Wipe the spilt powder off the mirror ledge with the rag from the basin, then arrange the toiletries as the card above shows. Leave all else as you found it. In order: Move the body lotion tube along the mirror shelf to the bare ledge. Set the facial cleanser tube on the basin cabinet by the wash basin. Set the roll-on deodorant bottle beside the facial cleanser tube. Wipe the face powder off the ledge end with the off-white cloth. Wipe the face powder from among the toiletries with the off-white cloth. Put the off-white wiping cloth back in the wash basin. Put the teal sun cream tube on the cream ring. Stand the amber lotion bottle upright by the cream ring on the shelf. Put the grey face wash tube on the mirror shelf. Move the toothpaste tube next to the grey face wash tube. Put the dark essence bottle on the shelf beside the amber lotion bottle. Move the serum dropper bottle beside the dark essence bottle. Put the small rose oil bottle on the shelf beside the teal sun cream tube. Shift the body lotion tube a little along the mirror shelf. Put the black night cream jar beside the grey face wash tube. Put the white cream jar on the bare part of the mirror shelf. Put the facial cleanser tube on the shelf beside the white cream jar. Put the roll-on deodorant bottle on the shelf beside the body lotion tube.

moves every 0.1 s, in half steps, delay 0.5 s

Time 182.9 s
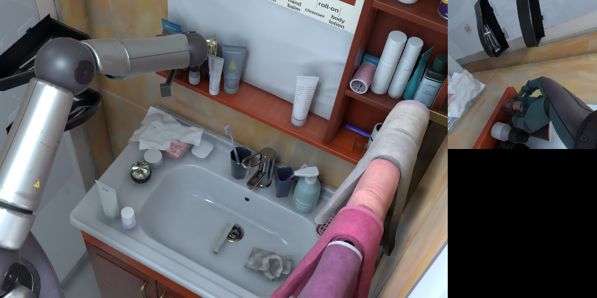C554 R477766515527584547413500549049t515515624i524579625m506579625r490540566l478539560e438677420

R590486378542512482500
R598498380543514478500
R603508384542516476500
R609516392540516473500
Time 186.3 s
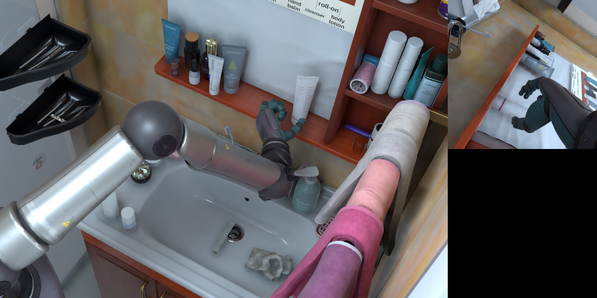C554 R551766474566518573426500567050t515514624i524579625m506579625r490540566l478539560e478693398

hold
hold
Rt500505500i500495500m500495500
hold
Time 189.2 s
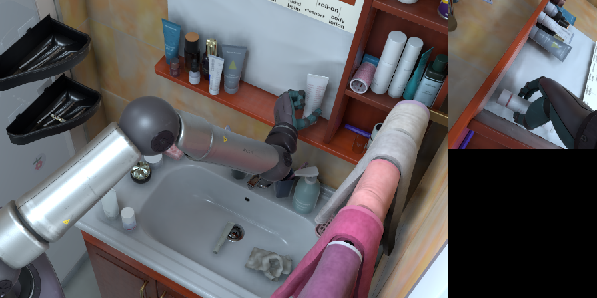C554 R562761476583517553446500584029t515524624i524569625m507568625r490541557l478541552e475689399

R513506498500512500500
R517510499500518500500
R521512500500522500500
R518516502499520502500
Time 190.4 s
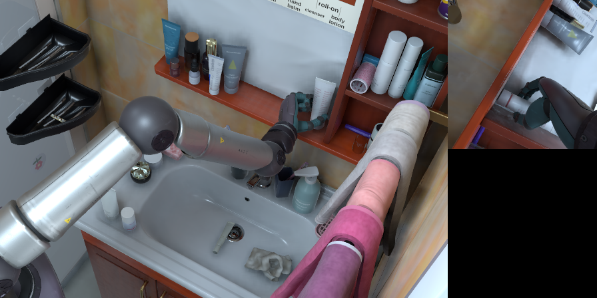C554 R567767477590518539460500592029t515524624i524569625m507568625r490542556l478541551e475693402

Rt501500500i501500500m500499500
Rt500498500i500502500m500502500
Rt500496500i500504500m500504500
Rt500494500i499508500m500507500r500499502l500499501
Ri500506500m500506500r500497503l501498505
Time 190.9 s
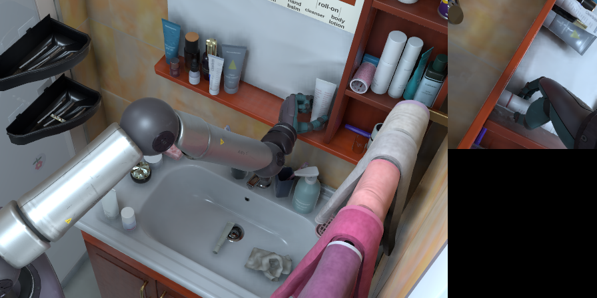C554 R567767477590518539460500592029t515524624i524569625m507568625r490542556l478541551e475694402

Rt501497500r500499506l500499504
R499498497r500499504l500499503
Rr500500503l501499504
Rr500500502l501499504
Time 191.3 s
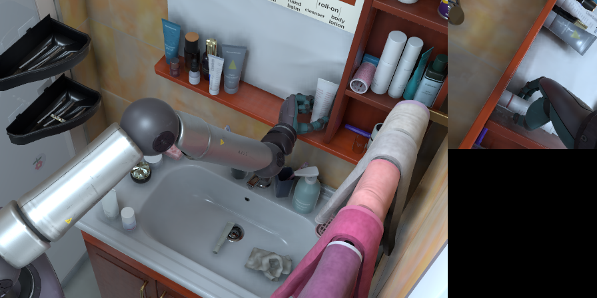C554 R567768477590518539460500592038t514520624i524573625m507573625r490542556l478541551e475694402

Rr500500502
Rr500500502
Rr500500502l500500501
hold
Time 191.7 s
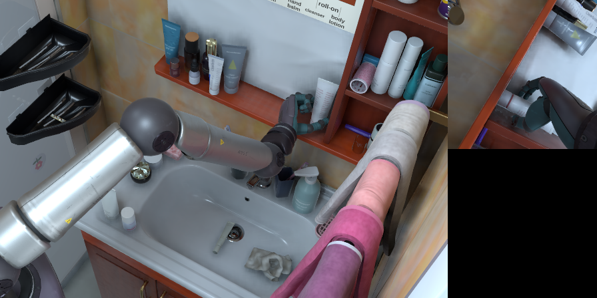C554 R567768477590518539460500592044t515517624i524577625m507576625r490540562l478539556e475694402

Rr500500502
R492496493t500490501i500510500m500511501
R478494489
R464490482502502501500t500492500
R450488478505504504500t500494500
R444488478509510511500t500498500
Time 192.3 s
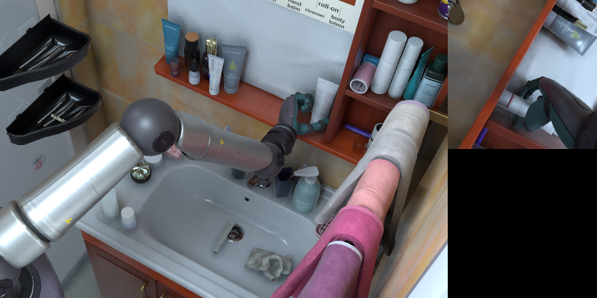C554 R567768477590518539460500592045t515517624i524577625m507576625r490540565l479539559e475694402

R445490482512520521500
R446492487515526530500
R444494490516530535500
R442496492517532537500
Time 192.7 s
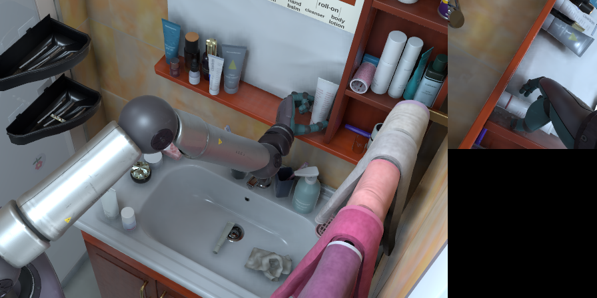C554 R564767475591518539461500592064t515508625i524586625m507587626r490540566l479539559e473690402

R439500495517534537500
R434502497518534535500
R431504499518536535500
R429508500518536535500
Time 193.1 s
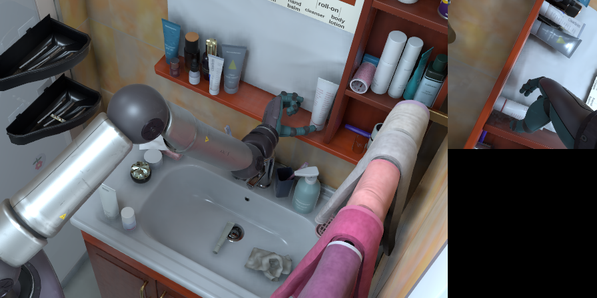C554 R555766472592526531471490595066t515506625i524587625m507587626r490540566l479539559e469682402

R427510499516536535500
R424514501516536535500
R421516504518536535500
R420518506519536533500
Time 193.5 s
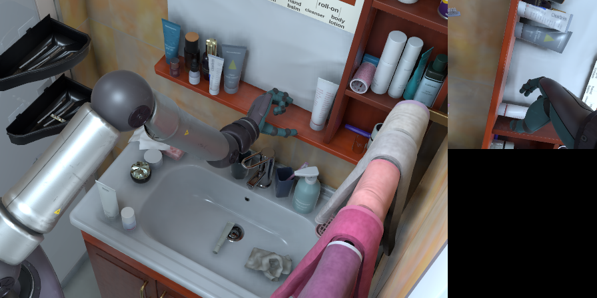C554 R546767471589541518491477597066t515506625i524587625m507587626r490540566l479539559e462676403

R418524507519536533500
R415526508519536533500
R413532508519536533500
R411536509521536532500
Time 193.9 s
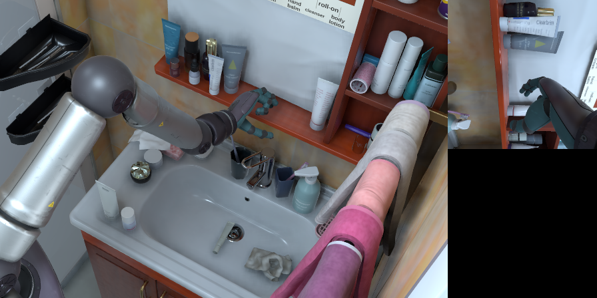C554 R534769471582557506515469594066t515506625i524587625m507587626r490540566l479539559e455672406

R410540511521536532500
R408546510521536532500
R406552511521536532500
R404556511522536530500
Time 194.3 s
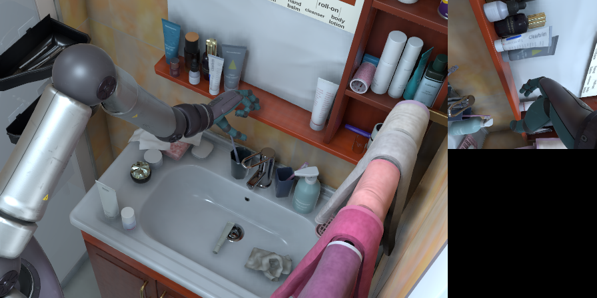C554 R521773472571571497539465585066t515506625i524587625m507587626r490540566l479539559e448670410

R403562513524536531500
R404568511524536531500
R401574512526536531500
R401582512526534531500
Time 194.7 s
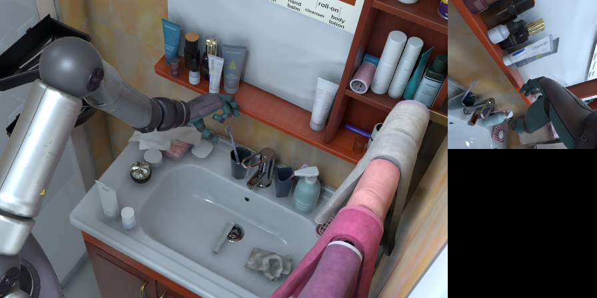C554 R507781474556582494560464572066t515506625i524587625m507587626r490540566l479539559e443671414

R401586512526534530500
R404592511526534530500
R404598511528534530500
R406604510528532530500
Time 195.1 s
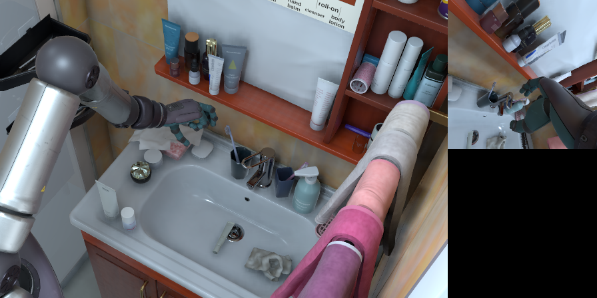C554 R491791477541591495578468554066t515506625i524587625m507587626r490540566l479539559e442676418

R411608509531532529500
R418610507531532529500
R426606508529530528500
R443592507525528527500
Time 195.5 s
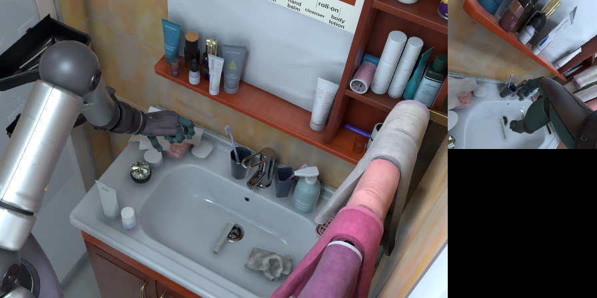C554 R475805479525597502591476534066t515506625i524587625m507587626r490540566l479539559e441685424

R461572504522522524500
R479546501515516518500
R492524499
hold
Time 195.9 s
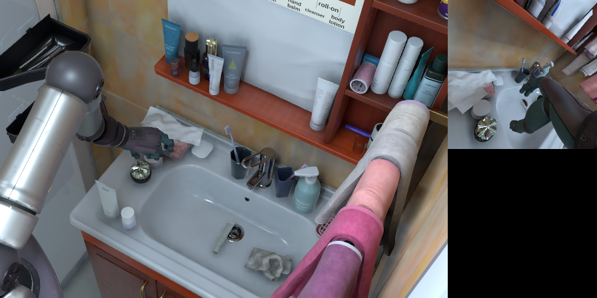C554 R461822481511598515598487514066t515506625i524587625m507587626r490540566l479539559e440698430

R499502497501502503500
R499498497
hold
hold
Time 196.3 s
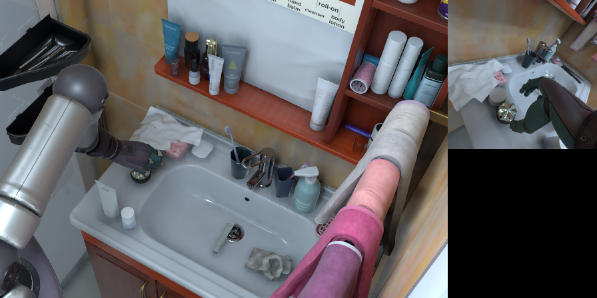C554 R454833483501597525600498502066t515506625i524587625m507587626r490540566l479539559e441706431

hold
R499520502
R499540508
R500556513
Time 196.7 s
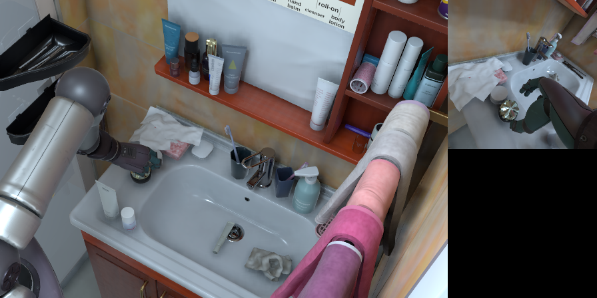C554 R454834483500597526600500500066t515506625i524587625m507587626r490540566l479539559e442706431

R499556515
R500552513
R499544508
R501530504
R499516502
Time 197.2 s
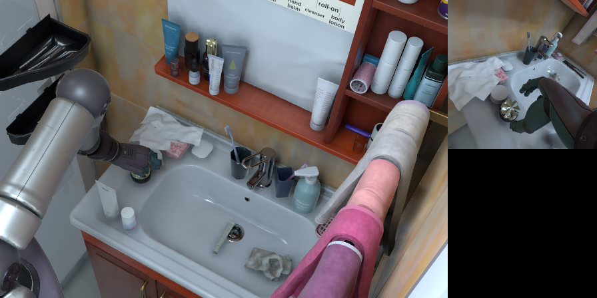C554 R454838484500597526600500500066t515506625i524587625m507587626r490540566l479539559e441711432

hold
hold
hold
Rt500503500i500495500m500495500
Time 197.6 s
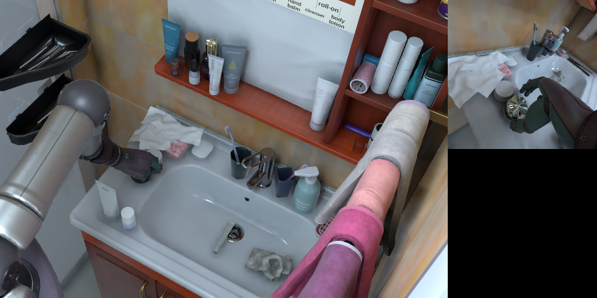C554 R454846486500597525600500500066t515506625i524587625m507587626r490540566l479539559e440718433

hold
Ri500495500m500495500
Rt500503500i500495500m500494500
Ri500495500m500494500
Rt500503500i500495500m500494500
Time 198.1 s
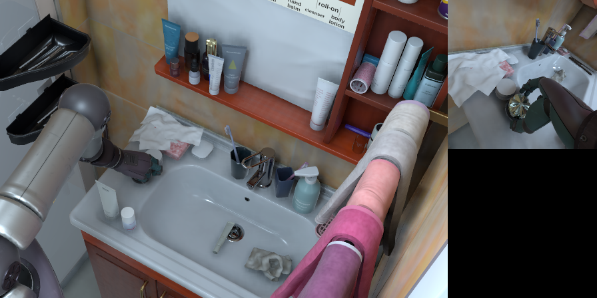C554 R454847487500597526600500500065t515506625i524586625m507587626r490540566l479539559e440719433

Rt500503500i500495500m500494500
Rt500504500i500495500m500494500
Rt500501500i500499500m500498499
Rt500508499i499497499m500497498r500500499l500501499
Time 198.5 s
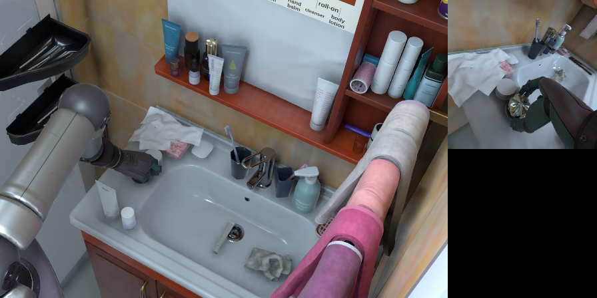C554 R454847486500597526600500500054t515510625i524579625m507579626r490540566l479539559e440719433

Rt500515498i499495499m499494498r500500497l501500497
Rt501519498i499492499m499492498l501500497
R501496498t501517498m500491498r500500497l501500497
R502484494t501519497i499490498m500489497r500500497l501500497
